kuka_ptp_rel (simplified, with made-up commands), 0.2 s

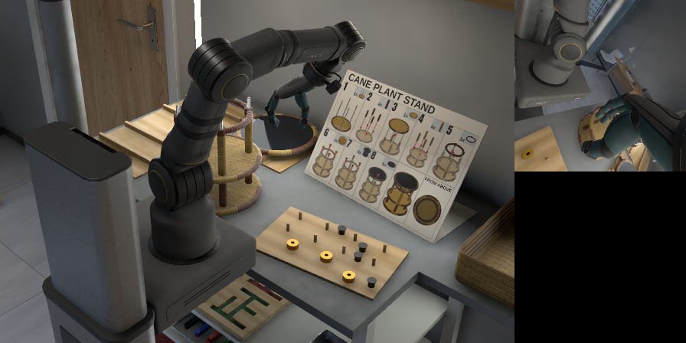R joints 98 20 89 101 10 101 -125, 326 -49 315, 0 0 -100, -50 87 0, 42, tips 13 12 104, 18 66 106, 3 66 105. Torso joints 584. Base. Camera -672 -857 1005, 63 56 -53, 67 -74 1

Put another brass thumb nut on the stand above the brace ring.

GRIP(41.3)
SET_base({forward 0.0, left -21.2, turn_left -0.02})
